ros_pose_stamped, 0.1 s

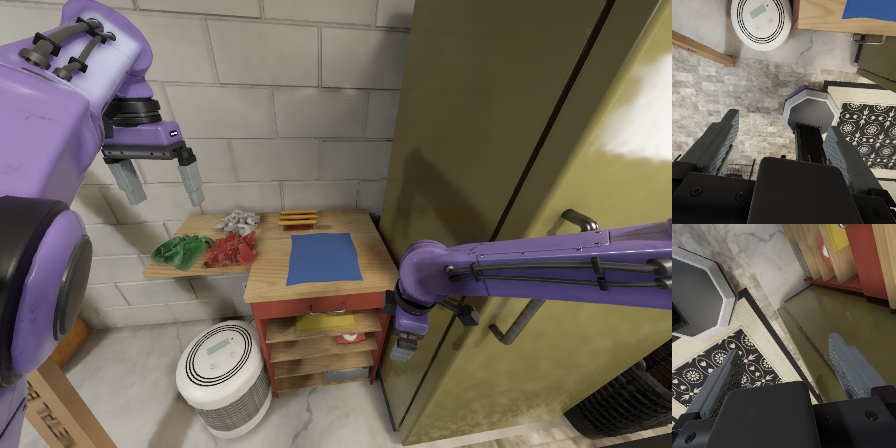R 420 -107 1010, 17 -1 -99, 96 -21 17, 94. L 508 333 1266, 0 0 -100, 0 -100 0, 94. Base. Head -1 32. Camera 139 42 1446, 85 -3 -53, -1 -100 3
right_pose: {position: {x: 0.4195, y: -0.1071, z: 1.0104}, orientation: {x: 0.777, y: 0.624, z: 0.062, w: 0.057}}
right_gripper: {position: 0.0940}
left_pose: {position: {x: 0.5084, y: 0.3333, z: 1.2659}, orientation: {x: -1.000, y: -0.002, z: 0.001, w: 0.002}}
left_gripper: {position: 0.0940}
base: {forward: 0.0000, left: 0.0000, turn_left: 0.000}
head: {pan: -0.015, tilt: 0.562}

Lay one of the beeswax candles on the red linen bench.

right_pose: {position: {x: 0.4367, y: -0.1217, z: 1.0021}, orientation: {x: 0.718, y: 0.686, z: 0.077, w: 0.091}}
left_pose: {position: {x: 0.5085, y: 0.3329, z: 1.2660}, orientation: {x: -1.000, y: -0.001, z: 0.000, w: 0.002}}
